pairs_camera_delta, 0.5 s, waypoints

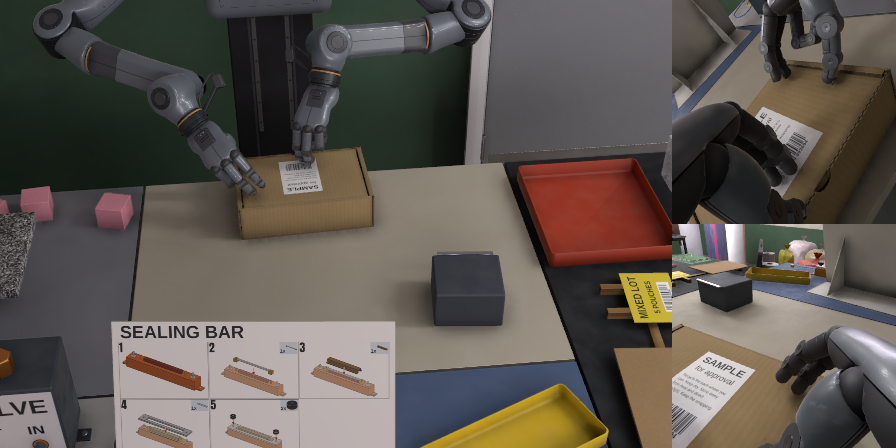R -168 -95 2016, 57 59 57, 29 51 -81, 60, tips 17 9 123, 27 85 125, 6 85 125, -13 41 66. L -55 -150 2088, 2 77 63, 31 -61 73, 22, tips 17 -27 123, 25 -66 125, 6 -66 125, -13 -40 67. Base. Camera 1256, -2 -79 -61

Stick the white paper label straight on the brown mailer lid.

R: position x=-10 y=-26 z=-21 rotation rx=+0.6 ry=-0.1 rz=+0.2 grip=+3 thumb thumb_x=-1 thumb_y=-1 thumb_z=+0 index index_x=+0 index_y=+1 index_z=-1 middle middle_x=+0 middle_y=+1 middle_z=+0 ring ring_x=+0 ring_y=+0 ring_z=+0 | L: position x=+8 y=-27 z=-18 rotation rx=+0.5 ry=+0.1 rz=-0.3 grip=+40 thumb thumb_x=+0 thumb_y=+19 thumb_z=+0 index index_x=+2 index_y=-20 index_z=+0 middle middle_x=+0 middle_y=-21 middle_z=+0 ring ring_x=+0 ring_y=+0 ring_z=+0
